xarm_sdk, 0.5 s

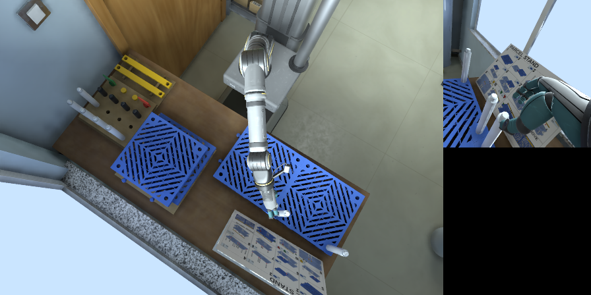R 554 377 232, -7 37 -92, 85 50 13, 45, tips 13 10 105, 19 69 106, 2 67 105. Base. Camera 677 234 1264, -18 -13 -98, -55 83 -1
arm.set_servo_cartesian([554.0, 376.9, 231.7, 171.7, -20.9, 123.5])
arm.set_gripper_position(479)
arm.move_thumb(13.3, 9.9, 104.5)
arm.move_index(18.7, 68.5, 105.7)
arm.move_middle(2.3, 67.2, 104.9)
base.move(0.0, 0.0, 0.0)

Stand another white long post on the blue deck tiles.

arm.set_servo_cartesian([554.4, 377.0, 241.1, 171.7, -20.8, 123.5])
arm.move_thumb(12.5, 10.0, 104.7)
arm.move_index(18.4, 68.0, 105.7)
arm.move_middle(3.6, 67.6, 105.0)
base.move(0.0, -0.4, 0.0)
